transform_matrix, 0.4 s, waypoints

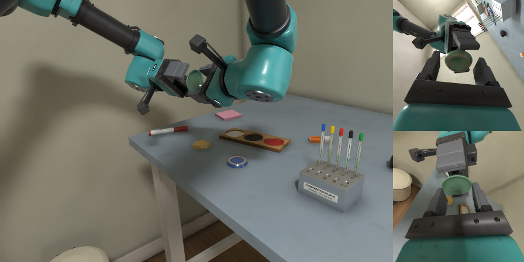R 691 -11 215, 19 96 -21, 71 2 71, 54. L 683 15 223, 1 -100 1, 71 0 -70, 71. Camera 223 -444 359, 66 65 -37, 68 -73 -8
right matrix: -0.682 0.707 0.185 0.691 0.281 0.019 0.960 -0.011 0.675 0.707 -0.212 0.215; gripper: 0.054
left matrix: -0.701 0.713 0.008 0.683 -0.011 0.000 -1.000 0.015 -0.713 -0.701 0.008 0.223; gripper: 0.071

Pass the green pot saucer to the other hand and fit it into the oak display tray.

right matrix: -0.761 0.636 0.127 0.709 0.345 0.232 0.909 -0.023 0.549 0.736 -0.396 0.202; gripper: 0.049
left matrix: -0.701 0.713 0.008 0.672 -0.011 0.000 -1.000 0.071 -0.713 -0.701 0.007 0.232
